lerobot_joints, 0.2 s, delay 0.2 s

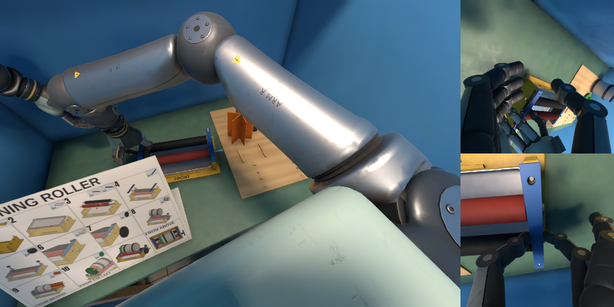R joints 106 -12 -116 66 -69 14 94, 602 98 917, 21 -3 -98, 24 97 2, 12, tips 0 -16 144, 23 77 146, 0 14 146, -23 88 141. L joints 105 23 -117 45 -56 47 -125, 758 189 1010, 17 -51 -85, 27 -80 53, 38, tips 0 29 145, 23 -27 147, 0 -27 147, -23 -27 146. Torso joints 697. Base. Head -27 54. Camera 122 -31 1415, 53 -27 -81, -45 -89 0
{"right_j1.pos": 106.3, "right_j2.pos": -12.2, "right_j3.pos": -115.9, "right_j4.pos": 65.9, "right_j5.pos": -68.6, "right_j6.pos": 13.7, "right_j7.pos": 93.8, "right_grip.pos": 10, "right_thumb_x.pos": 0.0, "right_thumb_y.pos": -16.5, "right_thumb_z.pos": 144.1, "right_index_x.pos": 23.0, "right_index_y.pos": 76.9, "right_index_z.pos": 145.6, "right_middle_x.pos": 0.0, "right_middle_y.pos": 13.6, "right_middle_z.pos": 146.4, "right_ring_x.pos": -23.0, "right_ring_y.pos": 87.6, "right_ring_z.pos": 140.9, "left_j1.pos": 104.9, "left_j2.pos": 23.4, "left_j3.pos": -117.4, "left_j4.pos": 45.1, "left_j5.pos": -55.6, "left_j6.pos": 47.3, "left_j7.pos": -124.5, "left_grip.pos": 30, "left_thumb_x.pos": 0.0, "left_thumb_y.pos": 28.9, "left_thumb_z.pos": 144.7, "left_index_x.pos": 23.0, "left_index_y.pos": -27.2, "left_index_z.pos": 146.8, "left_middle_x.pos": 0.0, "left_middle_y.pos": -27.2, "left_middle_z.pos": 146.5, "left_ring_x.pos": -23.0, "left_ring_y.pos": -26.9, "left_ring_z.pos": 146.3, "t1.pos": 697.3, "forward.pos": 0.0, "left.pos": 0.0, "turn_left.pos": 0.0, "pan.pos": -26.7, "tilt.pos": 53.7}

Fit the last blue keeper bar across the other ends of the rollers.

{"right_j1.pos": 105.0, "right_j2.pos": -12.2, "right_j3.pos": -116.3, "right_j4.pos": 65.9, "right_j5.pos": -68.0, "right_j6.pos": 12.7, "right_j7.pos": 93.9, "right_grip.pos": 0, "right_thumb_x.pos": 0.0, "right_thumb_y.pos": -6.0, "right_thumb_z.pos": 140.0, "right_index_x.pos": 23.0, "right_index_y.pos": 76.4, "right_index_z.pos": 146.3, "right_middle_x.pos": 0.0, "right_middle_y.pos": -4.0, "right_middle_z.pos": 138.9, "right_ring_x.pos": -23.0, "right_ring_y.pos": 87.9, "right_ring_z.pos": 141.1, "left_j1.pos": 104.9, "left_j2.pos": 23.4, "left_j3.pos": -117.4, "left_j4.pos": 45.1, "left_j5.pos": -55.6, "left_j6.pos": 47.3, "left_j7.pos": -124.5, "left_grip.pos": 31, "left_thumb_x.pos": 0.0, "left_thumb_y.pos": 29.4, "left_thumb_z.pos": 144.3, "left_index_x.pos": 23.0, "left_index_y.pos": -27.1, "left_index_z.pos": 146.8, "left_middle_x.pos": 0.0, "left_middle_y.pos": -27.3, "left_middle_z.pos": 146.4, "left_ring_x.pos": -23.0, "left_ring_y.pos": -26.9, "left_ring_z.pos": 146.1, "t1.pos": 697.3, "forward.pos": 0.0, "left.pos": -0.1, "turn_left.pos": 0.0, "pan.pos": -26.7, "tilt.pos": 53.7}
